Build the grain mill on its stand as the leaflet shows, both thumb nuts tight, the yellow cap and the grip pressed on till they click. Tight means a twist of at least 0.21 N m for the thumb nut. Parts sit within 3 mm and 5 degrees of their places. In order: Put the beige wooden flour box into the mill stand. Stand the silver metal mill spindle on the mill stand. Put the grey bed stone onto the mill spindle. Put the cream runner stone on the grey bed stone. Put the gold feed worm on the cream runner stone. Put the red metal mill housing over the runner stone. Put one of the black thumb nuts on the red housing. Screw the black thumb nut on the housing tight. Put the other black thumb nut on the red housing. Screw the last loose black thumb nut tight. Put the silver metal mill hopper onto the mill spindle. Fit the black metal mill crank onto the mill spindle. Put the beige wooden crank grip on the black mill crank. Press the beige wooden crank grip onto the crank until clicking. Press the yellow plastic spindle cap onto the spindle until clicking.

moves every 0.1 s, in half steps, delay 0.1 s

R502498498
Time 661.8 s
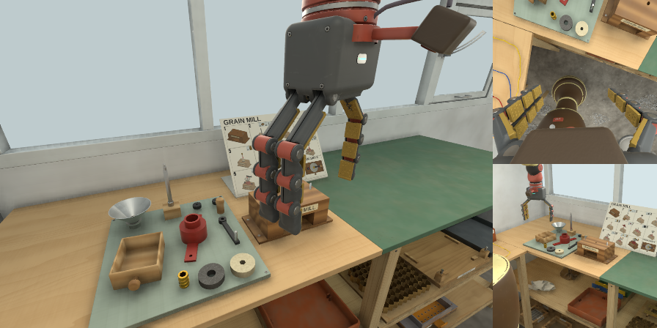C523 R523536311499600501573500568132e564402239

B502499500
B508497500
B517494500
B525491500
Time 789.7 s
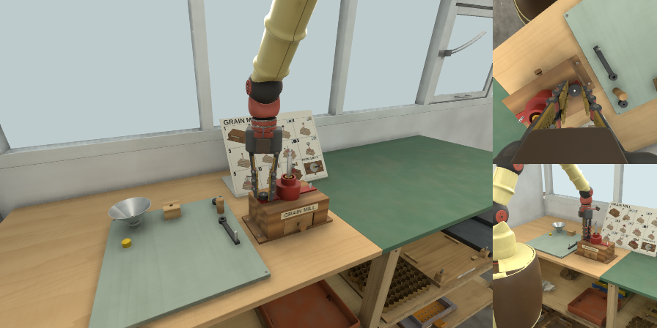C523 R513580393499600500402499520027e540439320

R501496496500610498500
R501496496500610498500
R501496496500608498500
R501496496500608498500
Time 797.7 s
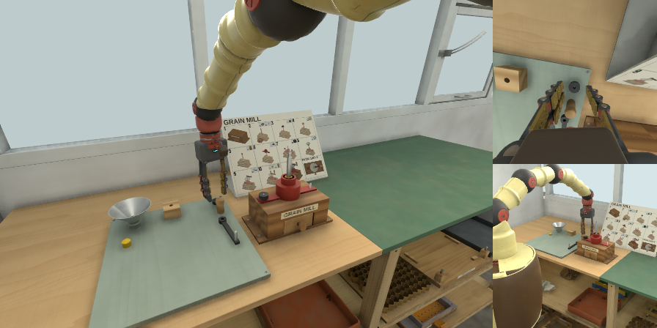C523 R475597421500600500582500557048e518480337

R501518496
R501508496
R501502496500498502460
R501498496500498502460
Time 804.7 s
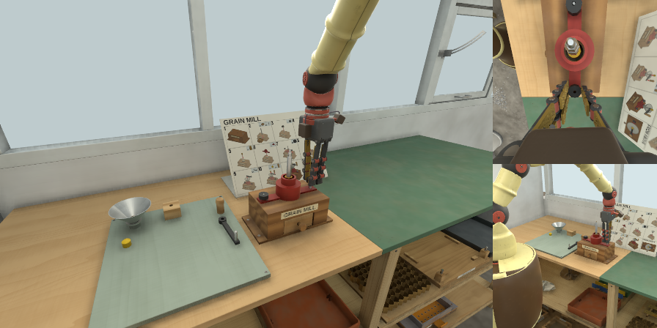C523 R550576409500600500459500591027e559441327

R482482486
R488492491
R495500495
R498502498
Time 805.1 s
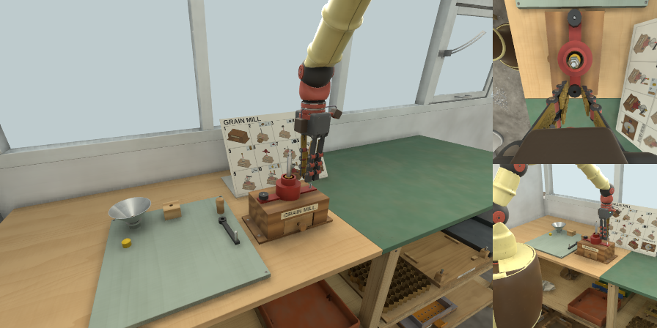C523 R546572407500600500459500591027e557439325

hold
hold
hold
hold
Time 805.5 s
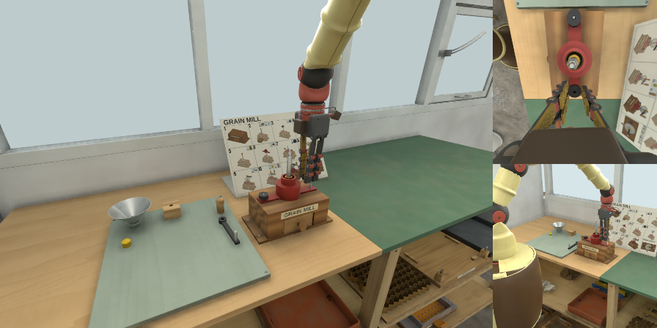C523 R546573407500600500459500591027e557439325

hold
hold
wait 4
R502498498
R506500499
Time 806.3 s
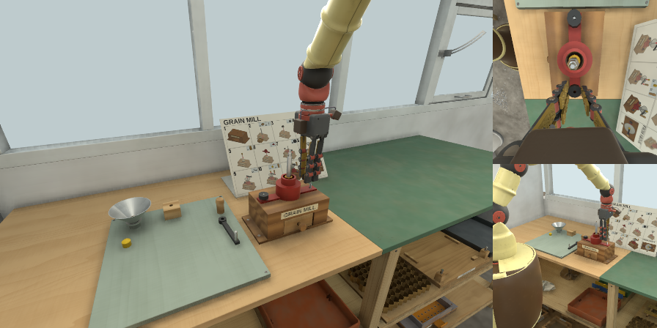C523 R546573407500600500459500591027e557439325

R510500500
R510500500
R510500502
R510502502
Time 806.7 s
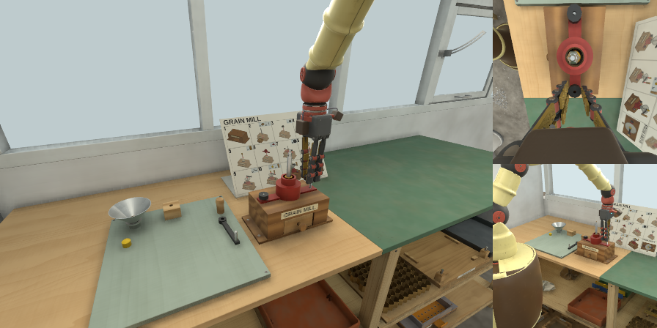C523 R548574408500600500459500591027e558440326

R508502502
R508502500
R506504499
R505506497
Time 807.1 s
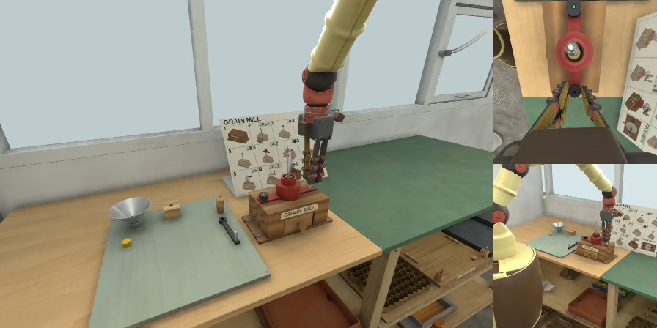C523 R550575409500600500459500591027e559441326

R501508496
R498506498
R498506498
R500506498
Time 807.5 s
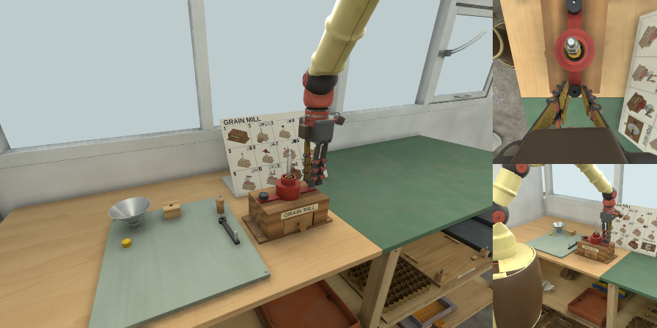C523 R550578409500600500459500591027e559442327

R501506496
R501504496
hold
hold
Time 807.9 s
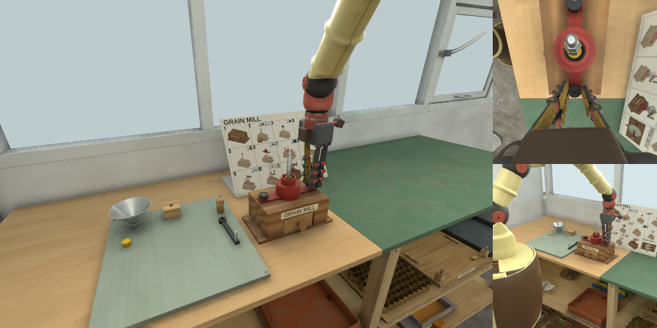C523 R550579408500600500459500591027e559443328

R500496498500542500500
R500496498500586498500
R500496498500612498500
R500496498500614498500
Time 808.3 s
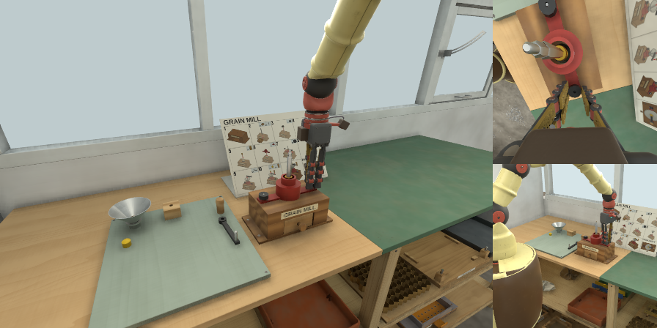C523 R550579409500600500495500600027e559443328

R500496498500614500500
R500496498500614498500
R500496498500614498500
R498496498500612498500
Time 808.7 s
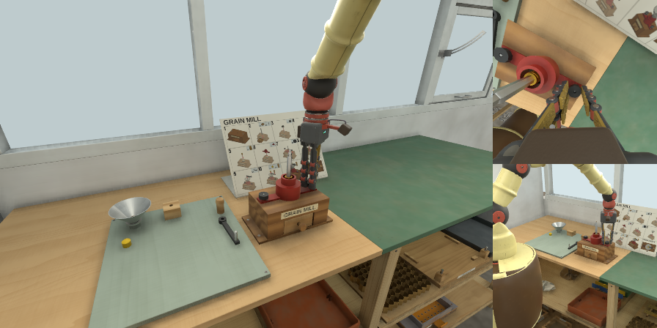C523 R550579409500600499575500566027e559443328

R499496496502612498500
R499496496502614498500
R498496498502614498500
R498496498500614498500
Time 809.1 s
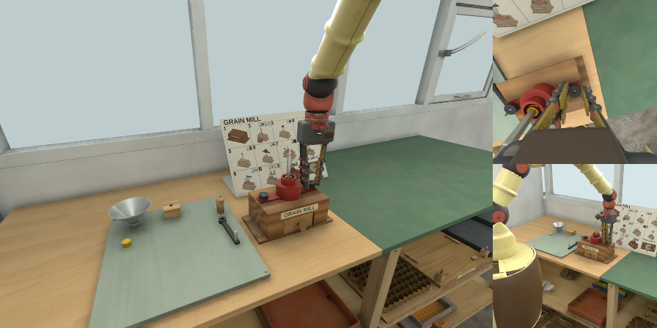C523 R550579409500600500600500493027e559443328

R498496498500614498500
R498496498500614498500
R498496498500612498500
R498496498500612498500
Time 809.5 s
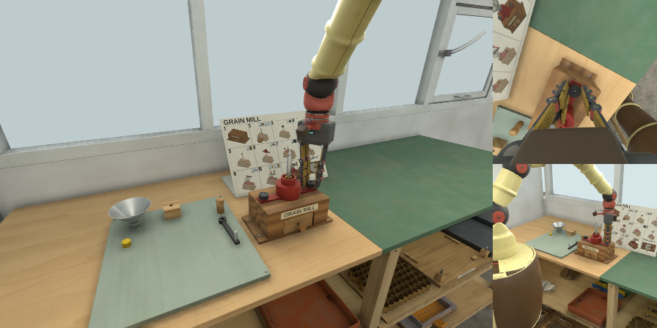C523 R550579408500600500565500424027e559443328

R498496498500614498500
R498496498500614498500
R498496498500614498500
R498496500500614498500
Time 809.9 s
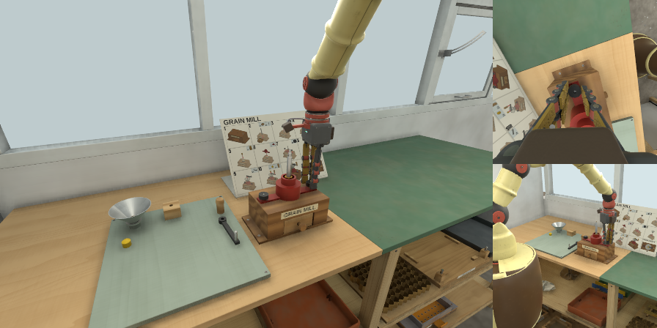C523 R550579408500600500501500400027e559443328

R498496500500614498500
R498496500502612498510
R498496500502612500500
R498496500502606500500
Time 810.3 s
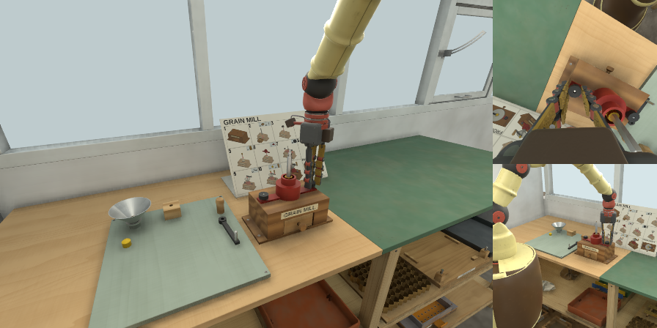C523 R550579408500600500429500429027e559443328

R498496500502570500500
R500496498500530498500
hold
hold
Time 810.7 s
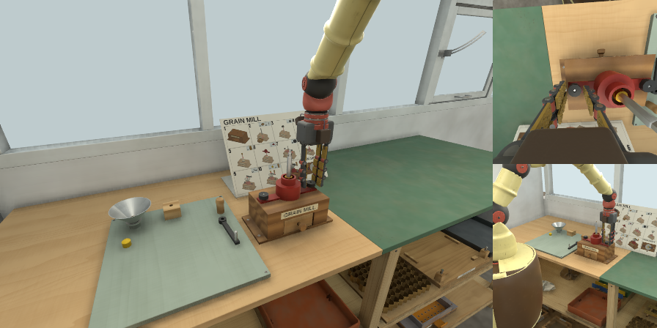C523 R550579409500600500407500464037e559443328

hold
hold
hold
R498496498500450502500
R498496498500402502500
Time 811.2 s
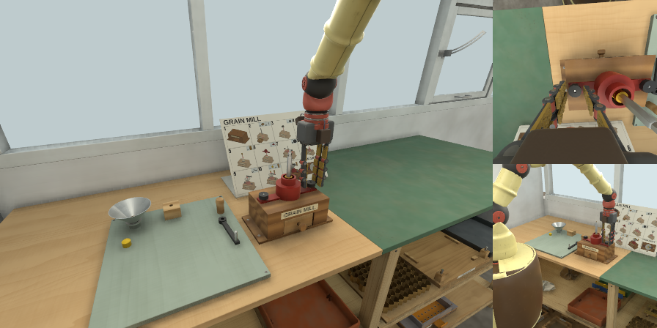C523 R550579409500600500408500462037e559443328

R500496498500378502500
R501496496500376500500
R501496496500376502500
R499496496500376502500
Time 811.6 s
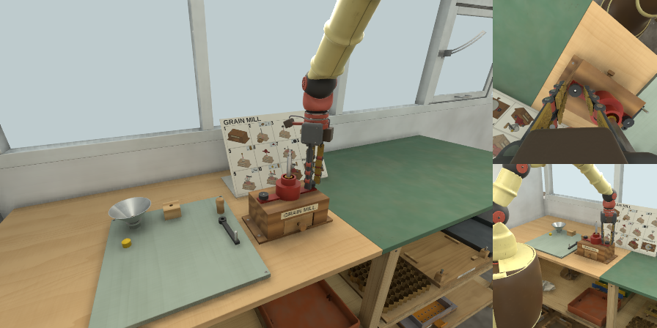C523 R550579409500600500467500406037e559443328

R500496498500376502500
R500496498500376502500
R501496496500376502500
R501496496500376502500
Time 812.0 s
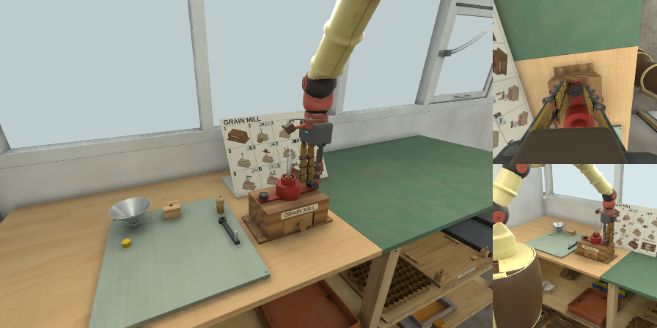C523 R550579409500600500551500414037e559443328

R499496496502376500500
R498496498502376500500
R499496496500376500500
R500496498500376502500
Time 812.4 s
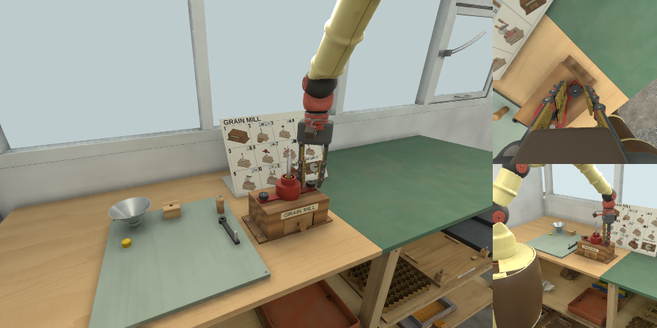C523 R550579408500600500599500483037e559443328

R500498498500376502500
R500498498500376500500
R501496496500374500500
R501494496500374500500
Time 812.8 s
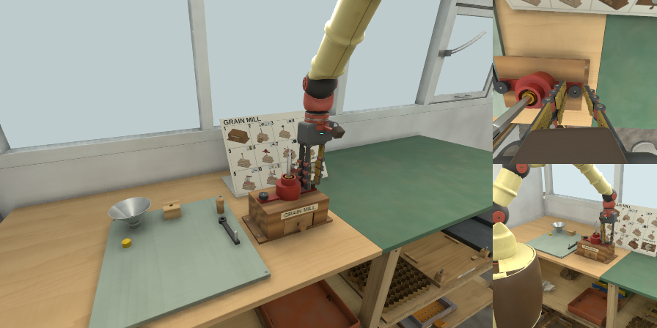C523 R550579409500600500583500556037e559443328

R501496496500376502500
R498496498500376502500
R500496498500376500500
R500496498500376500500
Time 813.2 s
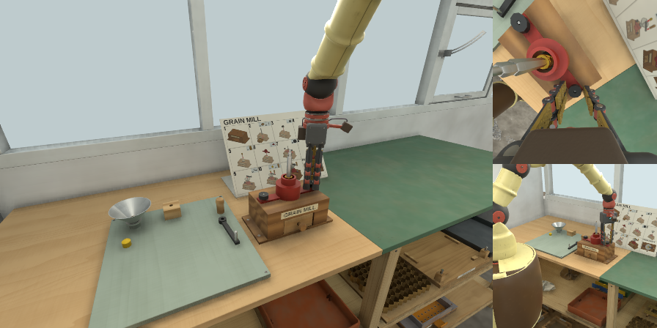C523 R550579409500600500500500600037e559443328

R499496496500376500500
R499496496500376502483
R501496496500376502500
R501496496500384502500
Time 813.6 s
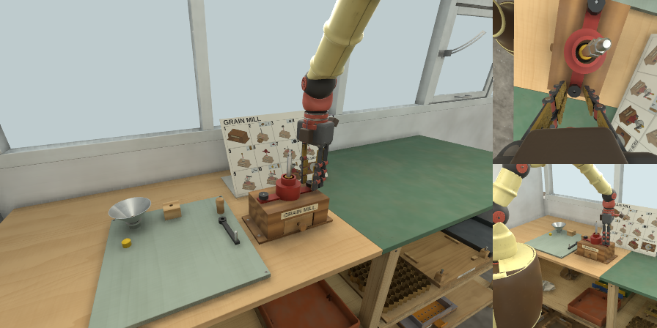C523 R550579409500600500431500572037e559443328

R500496498500424500500
hold
hold
R500496498502500500500
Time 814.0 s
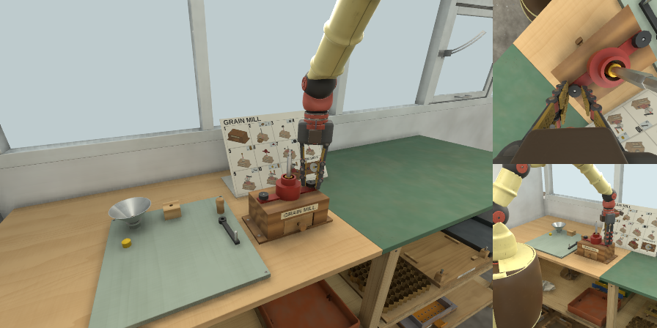C523 R550579408500600500403500525027e559443328

hold
hold
hold
R500496498500544500500
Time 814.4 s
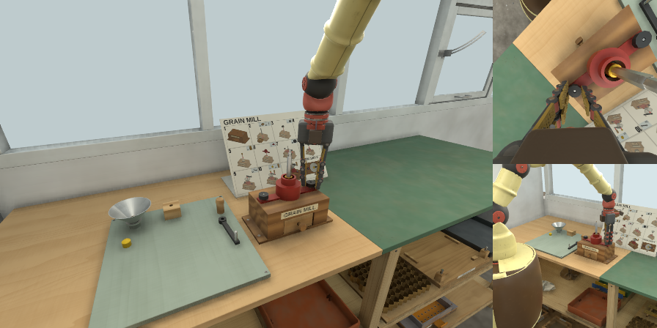C523 R550579408500600500403500525027e559443328

R500496498500590500500
R500496498500614500500
R498496498500616498500
R498496498500616498500
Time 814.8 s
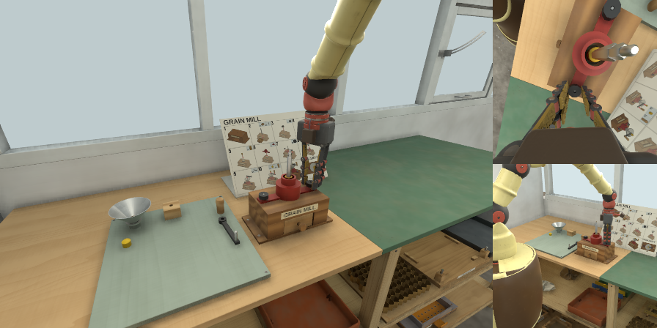C523 R550579409500600500441500581027e559443328

R498496498500616498500
R498496498500616498500
R498496498500616498500
R498496498500614500500
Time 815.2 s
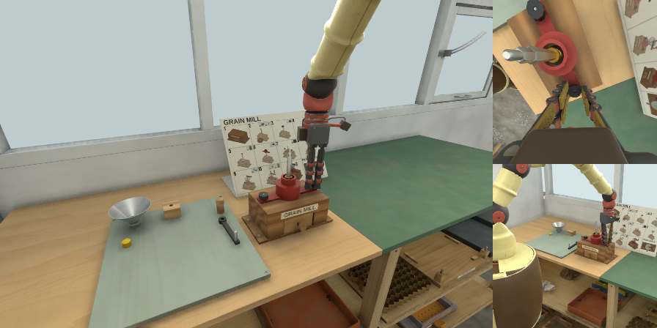C523 R550579409500600500519500598027e559443328

R498496498502614500500
R498496498502616498500
R498496498502616498500
R498496498502616500500
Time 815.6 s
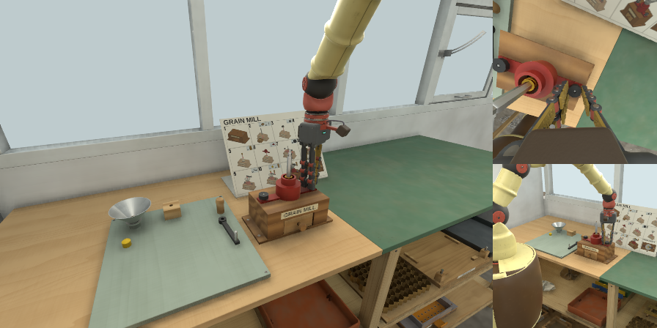C523 R550579408500600500584500555027e559443328

R498496498502616500500
R498496498500616498500
R498496498500614498500
R498496498502614498500
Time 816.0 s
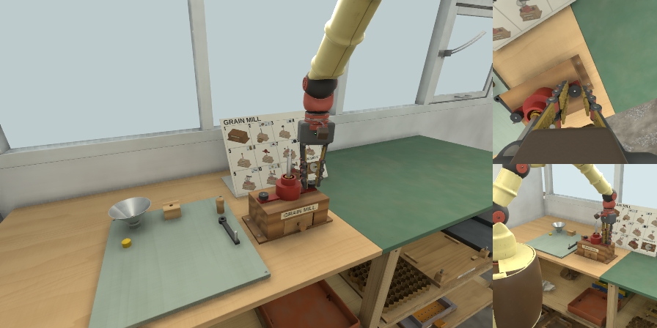C523 R550579408500600499599500487027e559443328

R498496498502616498500
R498496498500616498500
R498496498500616498500
R498496498500616498500
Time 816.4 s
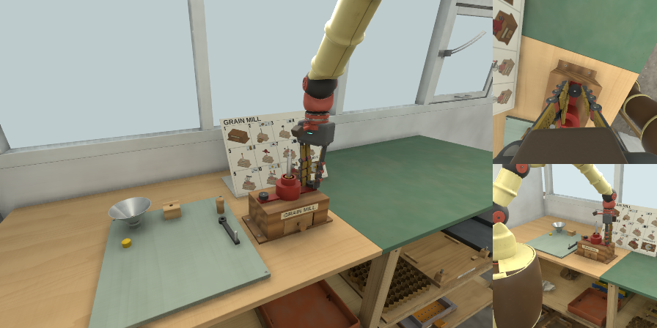C523 R550579408500600500551500414027e559443328

R498496498500616498500
R498496498502614498500
R498496498502614498500
R498494498502616500500
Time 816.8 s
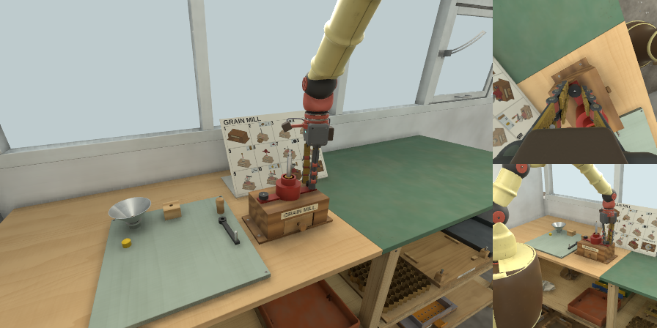C523 R550580408500600500483500401027e559443328

R500494498502616500510
R500494498500616498500
R500494498500608498500
R498494498502570498500
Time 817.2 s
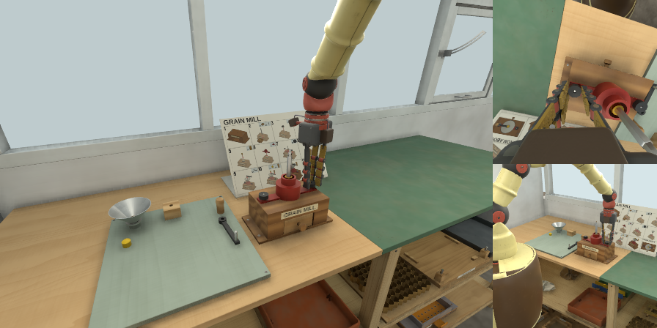C523 R550580408500600499412500452028e559443328

R500494498502528498500
R499498496500504500500
R501498496500500500500
hold
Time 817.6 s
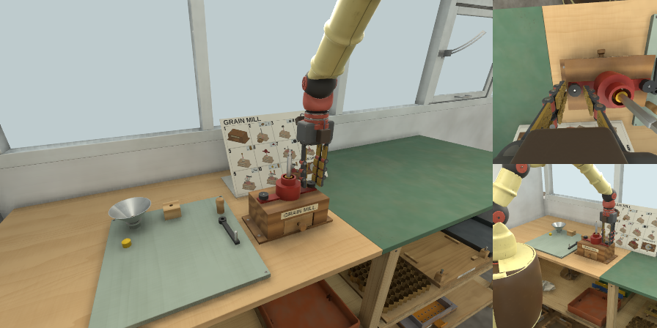C523 R550579409500600500407500463037e559443328

hold
hold
R498496498500452500500
R498496498500404502500
R498496498500378502500
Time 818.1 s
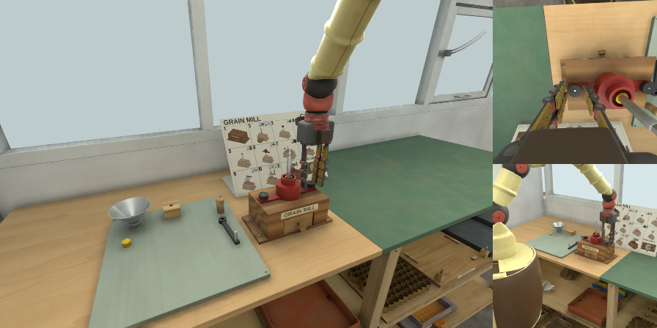C523 R550579409500600500416500445037e559443328

R501496496500376502500
R501496496500374500500
R501496496500376500500
R501496496500376502500
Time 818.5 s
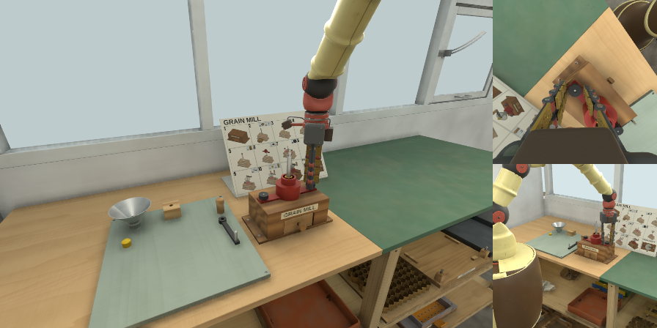C523 R550579409500600500488500401037e559443328

R501496496500376502500
R500498498500376502500
R498496498500376500500
R498496498500376500500
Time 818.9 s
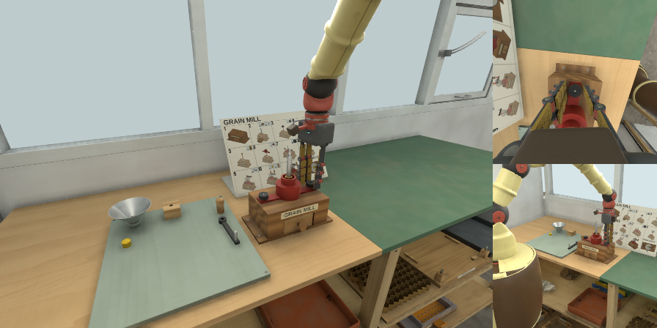C523 R550579409500600500560500420037e559443328

R501496496500376500500
R501498496500376502500
R501496496500376502500
R500496498500376502500
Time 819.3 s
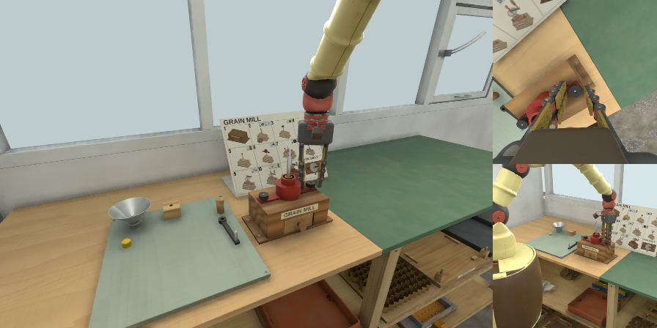C523 R550580408500600500600500505037e559443328

R500496498500376500500
R500496498500376500500
R499496496500376500500
R499496496500376502500
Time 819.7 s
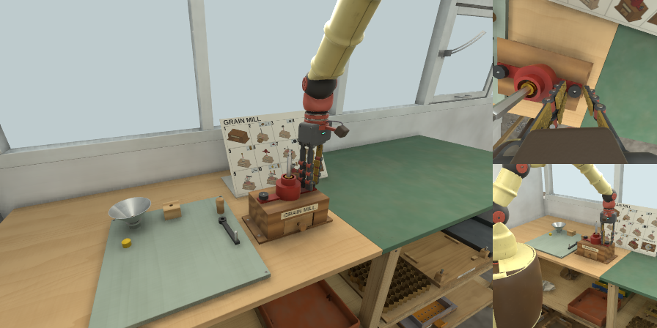C523 R550580409500600500561500579037e559443328

R501496496500376502500
R500496498500376502500
R500496498500376500500
R498496498500374500500
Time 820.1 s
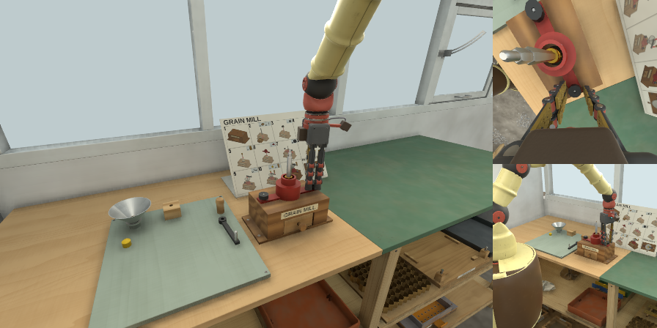C523 R550580409500600500479500598037e559443328

R499496496500374502483
R501496496500376502500
R501496496500384502500
R500496498502424500500
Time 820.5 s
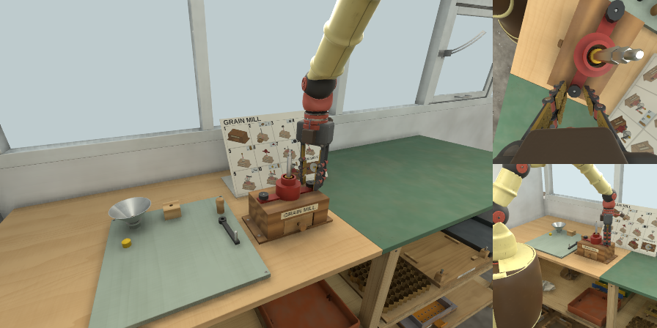C523 R550580409500600500417500556037e559443328

hold
R501496496500496500500
hold
hold
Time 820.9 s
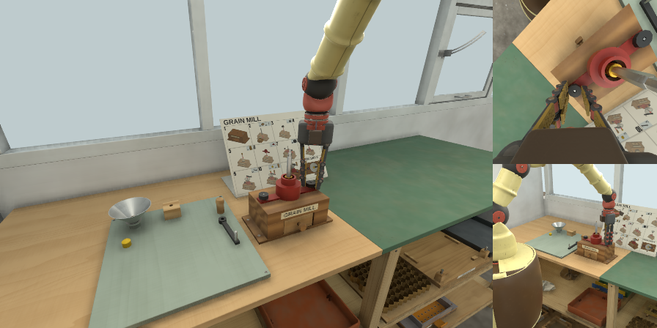C523 R550580409500600500403500525028e559443328

hold
R499496496500500500492
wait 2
R499496496500544500500
R499496496500590500500
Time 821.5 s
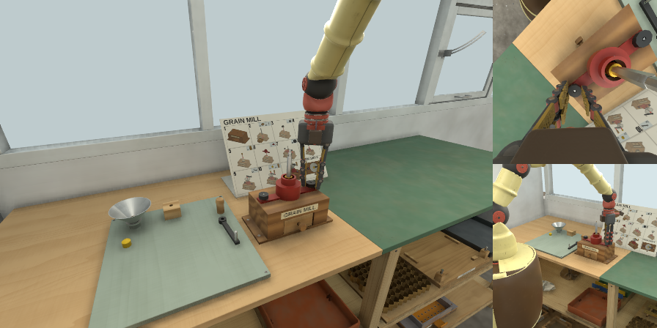C523 R550580409500600500406500534027e559443328

R499496496500614500500
R498496498500616498500
R498496498500616498500
R498496498500616498500
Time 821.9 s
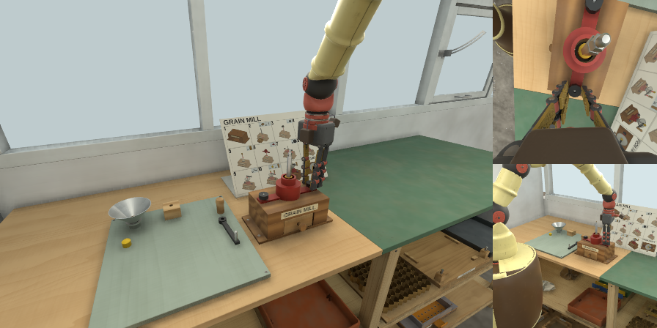C523 R550580409500600500459500591027e559443328

R498496498500616500500
R498496498500618500500
R498496498500618500500
R498496498500616498500
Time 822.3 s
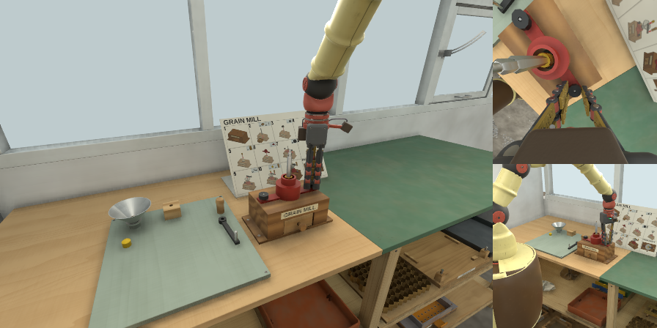C523 R550580408500600500537500593027e559443328

R498496498502616498500
R498496498502616498500
R498496498502616500500
R498496500502616500500
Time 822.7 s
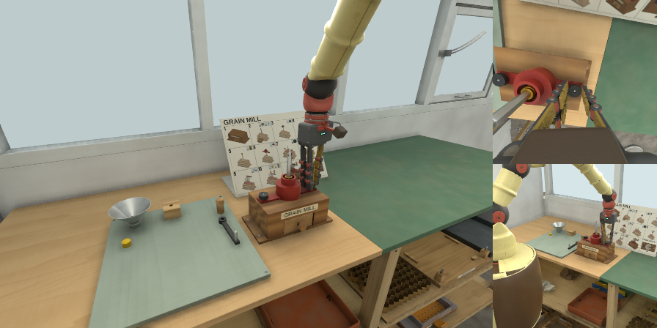C523 R550580408500600500593500537027e559443328

R498496500502616500500
R498496500502616500500
R498494500502616500500
R498494500502616500500
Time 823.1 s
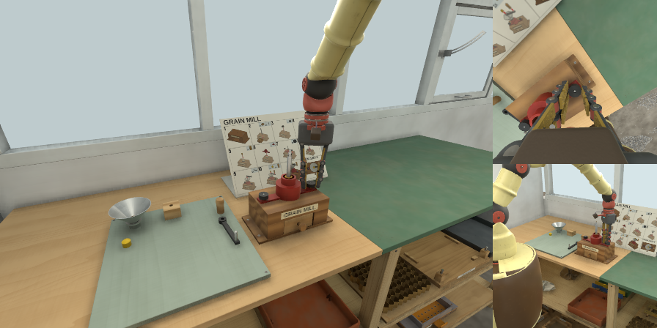C523 R550580408500600500595500468027e559443328

R500494500502616498500
R500494500502616498500
R500494500500616498500
R500494500500616500500
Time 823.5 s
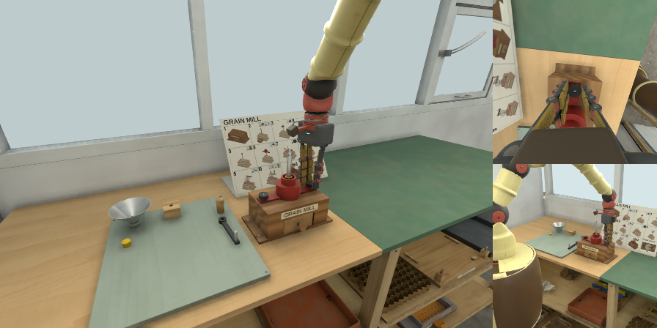C523 R550580408500600500533500405027e559443328

R500494498502616498500
R500494498502616498500
R500494498500614498500
R500494498500614500510
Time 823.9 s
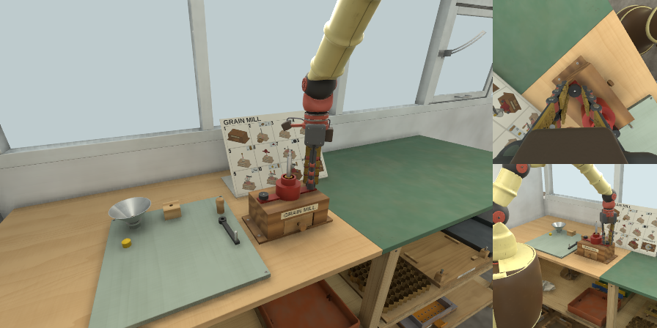C523 R550580408500600500454500411027e559443328

R500494498502616498500
R500494498502608498500
R500494498500570498500
R500494498500530500500
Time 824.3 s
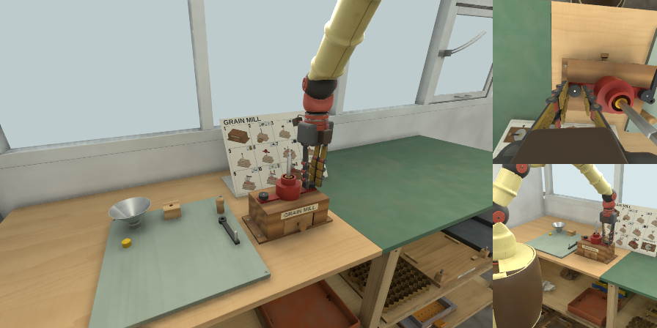C523 R550579409500600500408500461033e559443328

R499498496
hold
hold
hold
hold
